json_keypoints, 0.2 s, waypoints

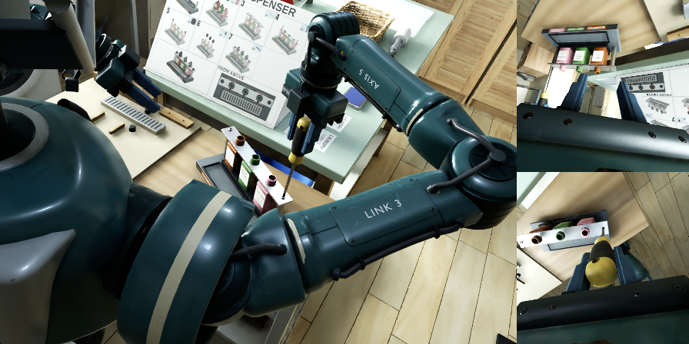R 435 -227 1070, 0 0 -100, -54 -84 0, 33. L 453 96 1020, 35 -62 -70, 87 50 0, 45. Base. Camera -165 -300 1536, 71 16 -69, 37 -91 16
{"right": {"points": [435.6, -226.5, 1190.0, 449.4, -204.4, 1069.9, 420.6, -248.7, 1070.0]}, "left": {"points": [410.3, 170.4, 1104.1, 481.3, 112.2, 1020.1, 424.4, 79.7, 1020.2]}, "base": [0.0, 0.0, 0.000]}

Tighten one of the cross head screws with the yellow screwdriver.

{"right": {"points": [436.9, -227.0, 1188.0, 445.5, -222.2, 1068.0, 427.3, -231.3, 1068.0]}, "left": {"points": [410.5, 170.4, 1103.9, 481.5, 112.2, 1020.0, 424.6, 79.7, 1020.0]}, "base": [0.0, -0.2, 0.000]}
